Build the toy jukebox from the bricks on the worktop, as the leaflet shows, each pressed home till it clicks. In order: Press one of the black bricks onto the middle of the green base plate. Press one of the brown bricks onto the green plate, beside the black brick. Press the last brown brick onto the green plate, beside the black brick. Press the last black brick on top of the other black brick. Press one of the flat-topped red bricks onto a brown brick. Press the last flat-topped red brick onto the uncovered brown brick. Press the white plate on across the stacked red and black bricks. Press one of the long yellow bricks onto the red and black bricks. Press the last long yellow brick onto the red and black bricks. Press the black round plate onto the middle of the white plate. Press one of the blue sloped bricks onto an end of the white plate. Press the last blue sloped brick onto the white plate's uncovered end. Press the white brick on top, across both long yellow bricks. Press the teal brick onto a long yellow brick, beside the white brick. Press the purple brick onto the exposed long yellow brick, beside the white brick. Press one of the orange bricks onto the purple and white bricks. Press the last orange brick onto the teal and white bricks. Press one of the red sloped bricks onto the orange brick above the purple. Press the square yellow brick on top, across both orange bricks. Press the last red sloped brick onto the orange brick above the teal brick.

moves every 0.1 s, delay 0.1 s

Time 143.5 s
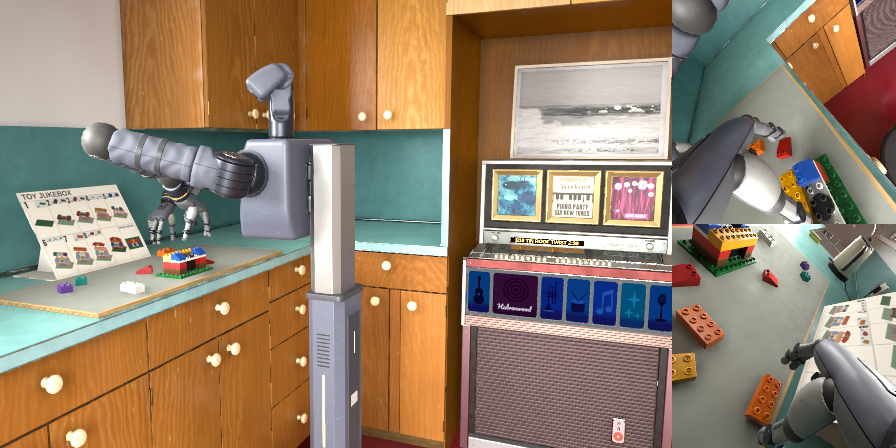C508 R346587787500600500468500405085t515497624i524597626m506597625r490540566l478539560e423528787 L391572719499600500456499410096t515510624i524400626m506397625r490459566l479461559e356498627

L483499463500526500500t500494501i500499499m500504500e496538463
L478500451500534499500i500497498m500503500
L476501446500538499500
L477503447499539499500t500497500i500494498m500502500
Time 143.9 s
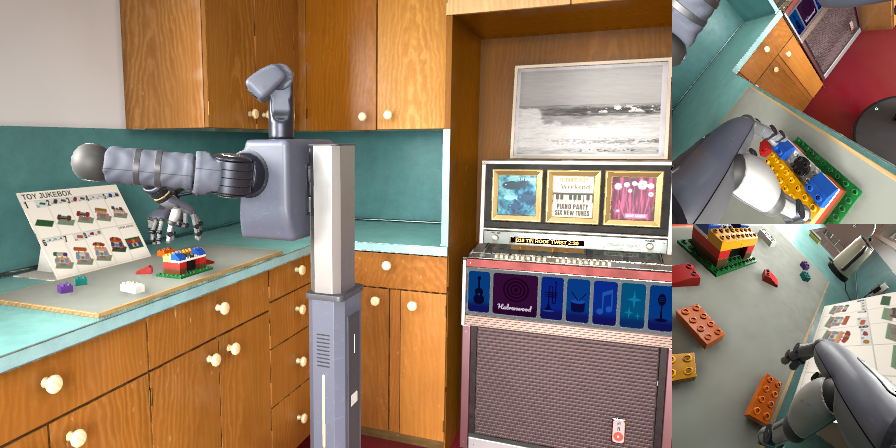C508 R346587787500600500468500405085t515497624i524597626m506597625r490540566l478539560e423528788 L383572702499600501424500435086t515504625i523405627m506402625r490459566l479461559e355511613

L478506448499539500500t501485502i500499500m500507500r500500498l500500498e504510482
L478510448499539500500t500500499i501496498m501500500r500501500l500501500e504504485
L477514447498538500500t500503499i501497498m500499500e503506489
Re499498500 L476517446498538500500i501497498r500500501l500500501e503505490
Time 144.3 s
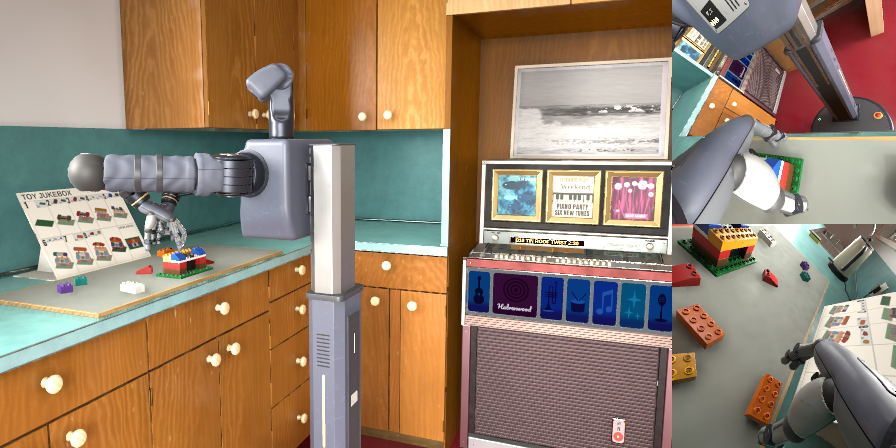C508 R346587787500600500468500405085t515497624i524597626m506597625r490540566l478539560e423528787 L374575680500600501401500487078t515497625i523404627m507406625r490460565l479461559e357517603

L476519446499539500500i500496498e504501489
L477519449498538501500i500496498m500499500e504502488
L481517459498531501500i500494498e503502492
L487515470498522501500t501488501i500497499m500506500r500500499l500500499e503502492
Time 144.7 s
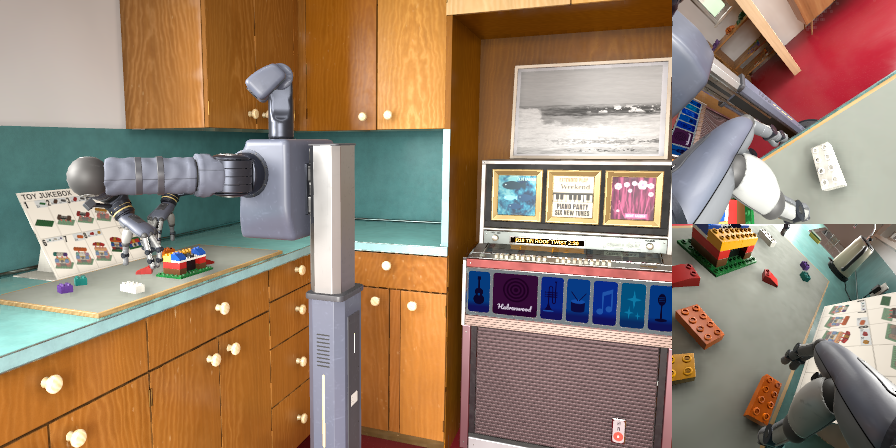C508 R346586787500600500468500405085t515497624i524597626m506597625r490540566l478539560e423528787 L364583657501600501409500541084t515503624i523405627m506403625r490460566l479461559e359519597

L493509483499512501500t500501500i500494498m500499500r500500501l501500500e501502498
L497503494t500502500i500496498m500499500r500500501e501499499
Lr500500501l500500501
L500500501499500500500i501496498
